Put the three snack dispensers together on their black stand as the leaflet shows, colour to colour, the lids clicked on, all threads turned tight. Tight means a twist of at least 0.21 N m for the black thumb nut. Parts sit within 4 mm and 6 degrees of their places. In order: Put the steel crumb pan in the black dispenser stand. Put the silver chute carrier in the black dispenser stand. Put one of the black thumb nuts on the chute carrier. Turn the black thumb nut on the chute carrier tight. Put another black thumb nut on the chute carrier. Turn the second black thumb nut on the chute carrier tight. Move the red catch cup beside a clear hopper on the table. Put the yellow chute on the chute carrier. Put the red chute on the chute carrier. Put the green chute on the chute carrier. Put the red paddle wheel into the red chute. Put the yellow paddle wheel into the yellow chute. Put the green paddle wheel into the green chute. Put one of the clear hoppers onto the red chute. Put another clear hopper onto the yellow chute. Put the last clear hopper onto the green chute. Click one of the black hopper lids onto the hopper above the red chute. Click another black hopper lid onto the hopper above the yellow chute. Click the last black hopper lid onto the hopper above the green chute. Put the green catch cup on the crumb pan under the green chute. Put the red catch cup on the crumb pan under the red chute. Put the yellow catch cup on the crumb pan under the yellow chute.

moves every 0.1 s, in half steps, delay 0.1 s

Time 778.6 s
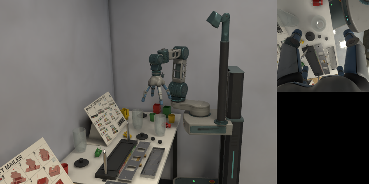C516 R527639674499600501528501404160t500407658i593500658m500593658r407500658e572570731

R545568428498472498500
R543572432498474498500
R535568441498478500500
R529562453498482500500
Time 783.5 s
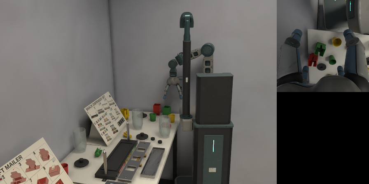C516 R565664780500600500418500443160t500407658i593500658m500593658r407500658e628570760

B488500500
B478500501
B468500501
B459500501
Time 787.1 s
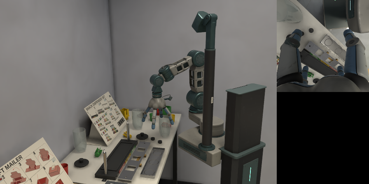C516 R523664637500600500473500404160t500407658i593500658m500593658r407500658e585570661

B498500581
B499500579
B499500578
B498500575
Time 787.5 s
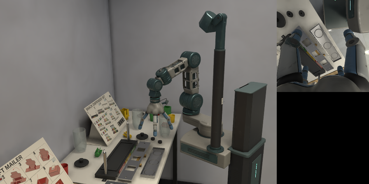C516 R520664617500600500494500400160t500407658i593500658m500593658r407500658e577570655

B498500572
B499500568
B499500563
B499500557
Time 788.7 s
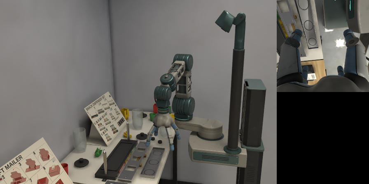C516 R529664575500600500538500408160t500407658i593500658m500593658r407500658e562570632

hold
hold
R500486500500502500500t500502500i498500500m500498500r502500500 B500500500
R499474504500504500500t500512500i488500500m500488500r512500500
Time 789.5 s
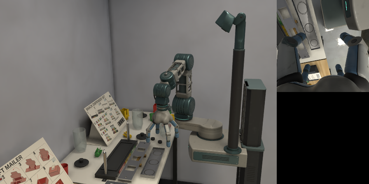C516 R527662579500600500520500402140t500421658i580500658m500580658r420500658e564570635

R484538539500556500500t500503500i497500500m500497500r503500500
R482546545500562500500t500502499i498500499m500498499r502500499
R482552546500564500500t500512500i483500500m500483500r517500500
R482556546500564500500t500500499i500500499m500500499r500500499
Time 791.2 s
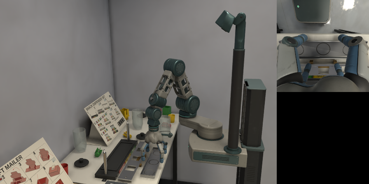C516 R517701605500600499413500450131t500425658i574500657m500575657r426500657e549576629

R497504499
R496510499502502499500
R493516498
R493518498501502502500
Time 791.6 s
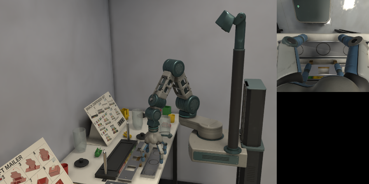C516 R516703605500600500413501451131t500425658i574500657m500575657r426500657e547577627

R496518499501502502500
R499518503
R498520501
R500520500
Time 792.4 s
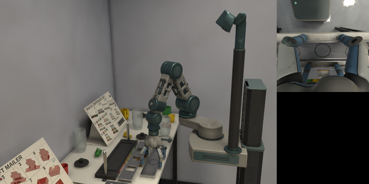C516 R516708604497600501412497452130t500425658i574500657m500574657r425500657e545579624

hold
R500498500r500500501
R500482500
R500468500
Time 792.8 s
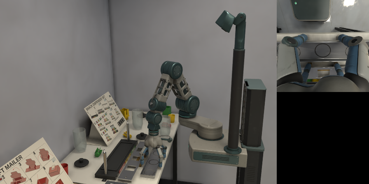C516 R516707605498600501412498452131t500425658i574500657m500575658r425500657e545579625

R502464499
R502478499m500499500
R500492500
hold
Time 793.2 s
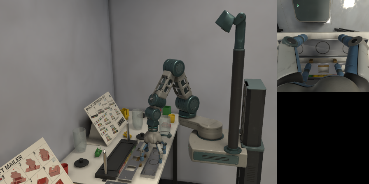C516 R516701604499600500412500452132t500425658i574500657m500576658r425500658e549576628

hold
R500508500
R500516500499498498500
R501520502
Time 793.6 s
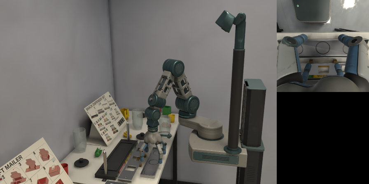C516 R516703604500600500413500451131t500425658i574500657m500575658r425500658e547577627

R501520502500498500500
R502518499
R502518499
R500518500
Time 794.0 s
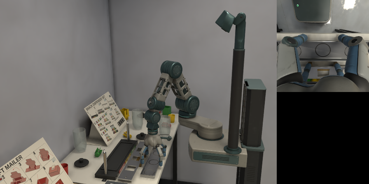C516 R516707604500600500413500450131t500425658i574500657m500575658r425500658e545578626

R501518502
R501518502499500498500
hold
hold
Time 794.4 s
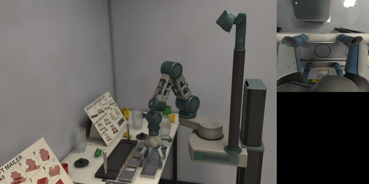C516 R516708604497600501413498450131t500425658i574500657m500575657r425500657e545579624

hold
R499498503
R499482503
R498468501
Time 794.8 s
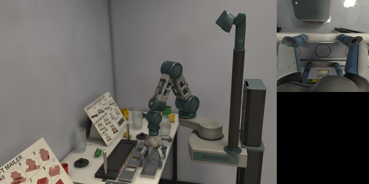C516 R516706605499600501413499450131t500425658i574500657m500575658r425500658e545578626

R502464499
R502478499
hold
hold
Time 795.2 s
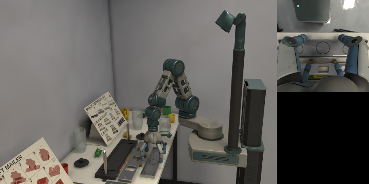C516 R516701605500600500413500450131t500425658i574500657m500575658r425500658e548576628

hold
R498508501
R497516499
R499518498
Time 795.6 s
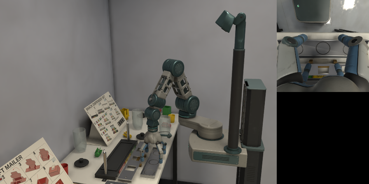C516 R516703605500600500413500450131t500425658i574500657m500575658r425500658e548576628

R500518500500498500500
R501518502
R500518500
R500518500
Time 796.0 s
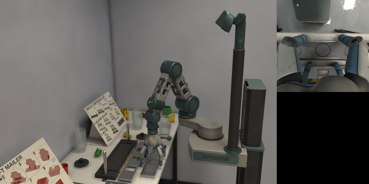C516 R516707605500600500414500450131t500425658i574500657m500575658r425500658e545578626

R500516500
R500516500
hold
hold
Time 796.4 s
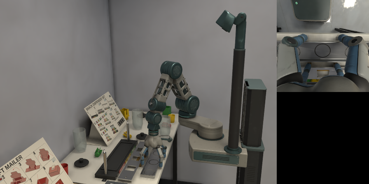C516 R516708604497600501413498450131t500425658i574500657m500575657r425500657e544579624

R499498503
R499482503r501500500
R500468500
R502464499
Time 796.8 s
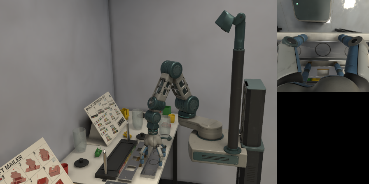C516 R516705605499600500414500450131t500425658i574500657m500575658r425500658e545578625

R500478500
Rr499500500
hold
hold
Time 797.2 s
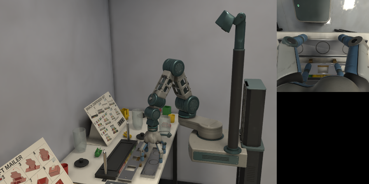C516 R516701605500600500414500450131t500425658i574500657m500575658r425500658e548576628

R500508500
R500516500500502500500
R500518500
R502518499
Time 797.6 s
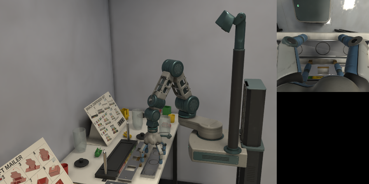C516 R516704605500600500413500450131t500425658i574500657m500575658r425500658e546577627

R502518499
R500518500
R500518500
R500518500
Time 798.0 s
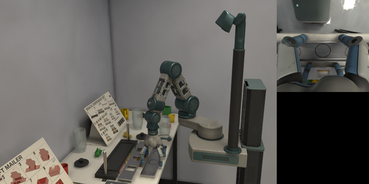C516 R516707604500600500413499451131t500425658i574500657m500575658r425500657e544579625

hold
hold
Rm500501500
Rr501500501
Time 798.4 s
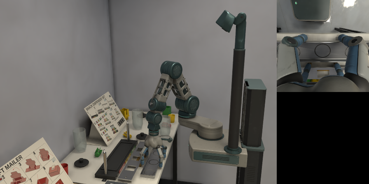C516 R516708604497600500413498451131t500425658i574500657m500575657r424500657e544579624

R501510502
R501498502
R500482500
R500468500
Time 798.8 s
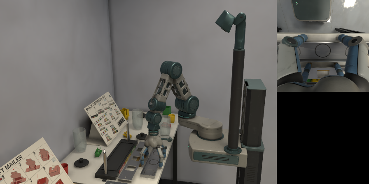C516 R516707605499600501413499450131t500425658i574500657m500575657r425500658e544579624

R500464500
R500478500
hold
hold
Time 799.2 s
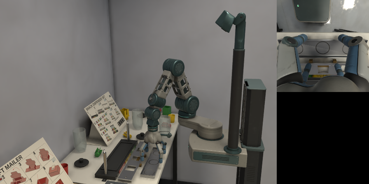C516 R516701604500600500413500450132t500425658i574500657m500576657r425500658e548576628

hold
R500508500
R501516502
R498518501
R500518500
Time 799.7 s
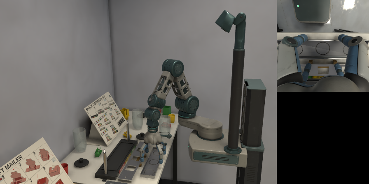C516 R516703605500600500413500450132t500425658i574500657m500576657r425500658e546577627

R500518500
R500518500
R500518500e492510494
R500518500e495510498
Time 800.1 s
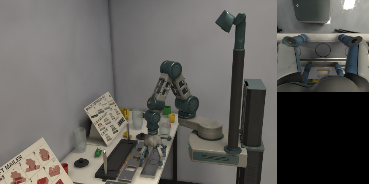C516 R516707605500600500413500451132t500425658i574500657m500576657r425500658e544579625

R500516500500498500500m500499500
hold
hold
Rm500499501
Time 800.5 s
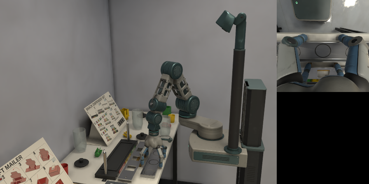C516 R516708605497600501413498451132t500425658i574500657m500576657r425500658e545579624

R498510501
R498498501r499500500
R498482501
R500468500498500494500m500499501
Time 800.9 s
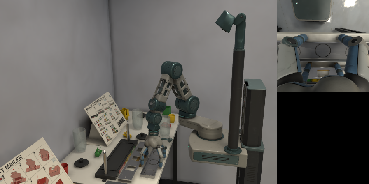C516 R516707605498600501413499450131t500425658i574500657m500575658r425500658e545579625

R502464499m500499500
R500478500m500500499r501500500
hold
Rm500501500
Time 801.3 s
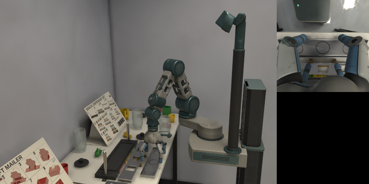C516 R516701605500600500413500450131t500425658i574500657m500574657r425500658e549576628

hold
hold
R502508499
R503516501
R503518501
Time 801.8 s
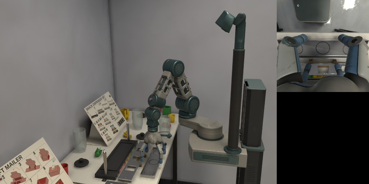C516 R516703605500600500413500450131t500425658i574500657m500575658r425500658e547577627

R500518500
R500518500
R500518500
R500518500
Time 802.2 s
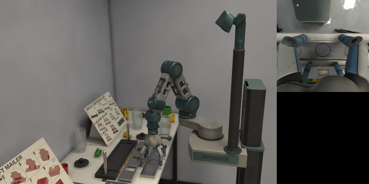C516 R516706605500600500413500450131t500425658i574500657m500575658r425500658e545578626

R500516500
R500516500r499500500
Rr500500501
hold
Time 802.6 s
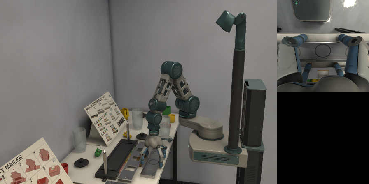C516 R516708605497600501413498450131t500425658i574500657m500575657r425500657e545579625

hold
R499496503497498492500
R499482503
R500468500
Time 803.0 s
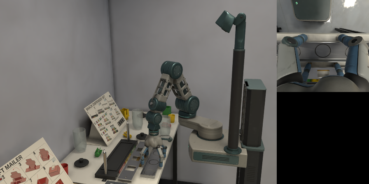C516 R516706605499600500413499450131t500425658i574500657m500575658r425500658e546578626

R502464499
R500478500r500500499
hold
hold
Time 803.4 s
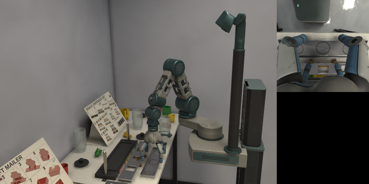C516 R516701605500600500413500450131t500425658i574500657m500575658r425500658e549576629

hold
R500486500
R501472502
R504470511
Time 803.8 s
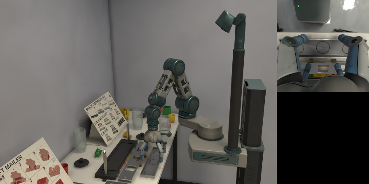C516 R516699605500600500414500450131t500425658i574500657m500575658r425500657e549576629

R506478523
R508496529
R507516527e502508512
R504528518
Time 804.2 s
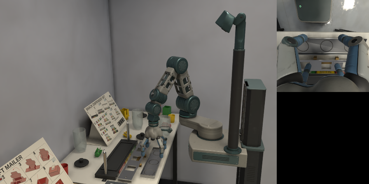C516 R517696609500600500414500450131t500425658i574500657m500575658r425500657e554574634

R503528508
R500518500
hold
hold
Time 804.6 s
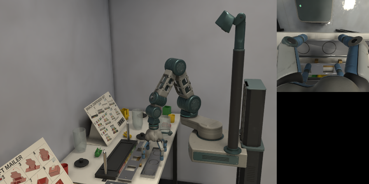C516 R518701611500600500414500450131t500425658i574500657m500575658r425500657e551576633

R500500500
R500502500
R500508500
R500516500
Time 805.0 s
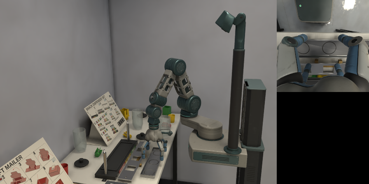C516 R518702611500600500413500450131t500425658i574500657m500575658r425500657e551576633

R497518499500502500500
R497518499
R500518500
R500518500
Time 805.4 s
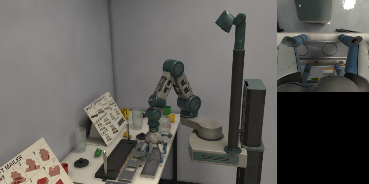C516 R517706611500600500413500451131t500425658i574500657m500575658r425500657e548578630

R500518500
R500518500
hold
hold
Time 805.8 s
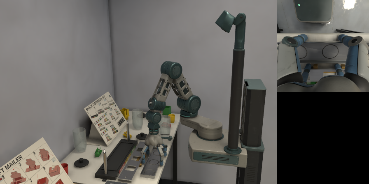C516 R518709611500600500413500451131t500425658i574500657m500575658r425500657e545580629

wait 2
Rt500504500i495500500m500496500r506500500
hold
Rt500504500i495500500m500496500r506500500
Rt500504500i495500500m500495500r506500500
